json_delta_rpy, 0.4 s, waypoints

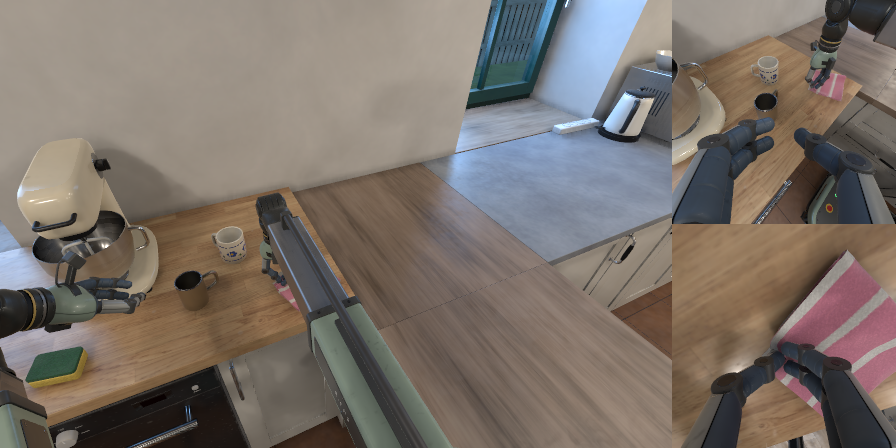R 698 -159 21, 0 0 -100, -40 -92 0, 0, tips 0 -8 146, 12 5 147, -12 7 148. L 584 152 231, 51 -57 -64, -74 -67 0, 21, tips 0 20 146, 12 -18 146, -12 -18 146. Camera 38 -34 745, 71 -31 -63, -40 -92 0

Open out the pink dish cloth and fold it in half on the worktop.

{"right": {"position": {"x": -2.4, "y": -8.1, "z": 37.8}, "rotation": {"roll": -0.1, "pitch": -0.4, "yaw": 0.6}, "thumb": {"thumb_x": 0.0, "thumb_y": 14.1, "thumb_z": -6.6}, "index": {"index_x": 0.0, "index_y": -9.8, "index_z": -4.7}, "middle": {"middle_x": 0.0, "middle_y": -11.1, "middle_z": -5.2}}, "left": {"position": {"x": -0.4, "y": 0.1, "z": -0.5}, "thumb": {"thumb_x": 0.0, "thumb_y": 0.0, "thumb_z": 0.3}, "index": {"index_x": 0.0, "index_y": -0.4, "index_z": 0.1}, "middle": {"middle_x": 0.0, "middle_y": -0.4, "middle_z": 0.1}}}
